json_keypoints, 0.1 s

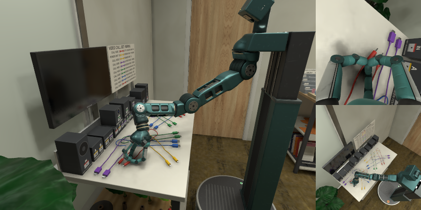R 586 409 9, 36 46 -81, 93 -21 29, 2, tips 0 -11 136, 6 3 134, -8 5 137. Base. Camera 298 1028 535, 22 -91 -35, -97 -23 -1
{"arm": {"points": [543.5, 352.9, 106.2, 576.3, 410.9, 5.7, 596.7, 406.3, 12.2], "thumb": [0.0, -11.3, 136.3], "index": [5.8, 3.3, 134.0], "middle": [-8.4, 4.9, 136.8]}, "base": [0.0, 0.0, 0.000]}

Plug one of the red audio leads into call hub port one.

{"arm": {"points": [543.8, 352.6, 122.1, 577.9, 410.0, 21.9, 596.6, 405.7, 27.8], "thumb": [0.0, -4.3, 131.3], "index": [-0.2, 0.3, 129.0], "middle": [1.6, -1.1, 128.8]}}
